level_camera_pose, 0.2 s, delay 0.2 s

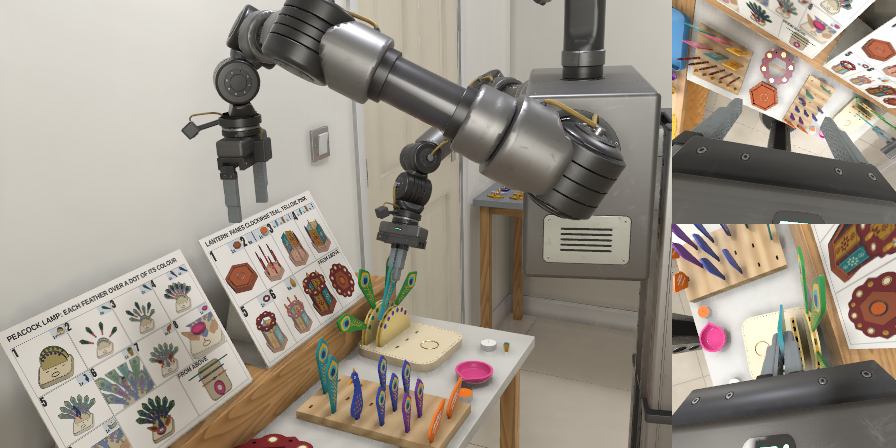R 97 634 1628, -28 89 -37, -81 -1 59, 4. L -168 326 1201, 0 100 0, 27 0 96, 110. Base. Camera 1571, -2 29 96, 100 6 0
R524659657472589463419499559004 L458582550500600500527500596110 B500500500

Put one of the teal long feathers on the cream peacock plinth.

R534657680470587460419500559000
